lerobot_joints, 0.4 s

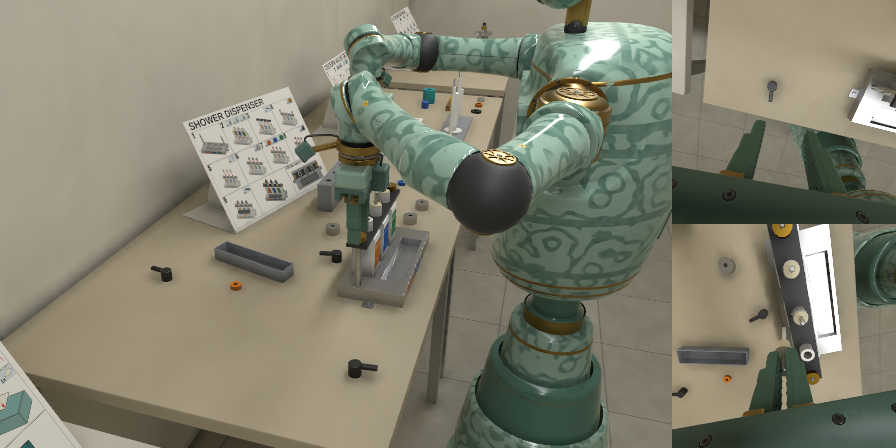R joints 93 12 -78 95 -137 126 129, 431 0 280, 1 0 -100, -100 2 -1, 7. L joints 99 78 -86 128 135 -118 -89, 350 338 270, 0 0 -100, 1 -100 0, 39. Torso joints 379. Base. Camera 124 1206 730, 26 -86 -45, -96 -29 0
{"right_j1.pos": 92.7, "right_j2.pos": 11.8, "right_j3.pos": -78.3, "right_j4.pos": 94.8, "right_j5.pos": -136.6, "right_j6.pos": 126.3, "right_j7.pos": 128.8, "right_grip.pos": 6, "left_j1.pos": 98.6, "left_j2.pos": 77.8, "left_j3.pos": -85.6, "left_j4.pos": 128.1, "left_j5.pos": 135.3, "left_j6.pos": -118.0, "left_j7.pos": -89.1, "left_grip.pos": 36, "t1.pos": 379.1, "forward.pos": 0.0, "left.pos": 0.0, "turn_left.pos": 0.0}

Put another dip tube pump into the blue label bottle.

{"right_j1.pos": 92.7, "right_j2.pos": 1.3, "right_j3.pos": -78.2, "right_j4.pos": 89.8, "right_j5.pos": -137.5, "right_j6.pos": 126.2, "right_j7.pos": 134.3, "right_grip.pos": 0, "left_j1.pos": 98.6, "left_j2.pos": 77.8, "left_j3.pos": -85.5, "left_j4.pos": 128.1, "left_j5.pos": 135.3, "left_j6.pos": -117.9, "left_j7.pos": -89.1, "left_grip.pos": 36, "t1.pos": 379.1, "forward.pos": -0.1, "left.pos": -0.1, "turn_left.pos": 0.0}
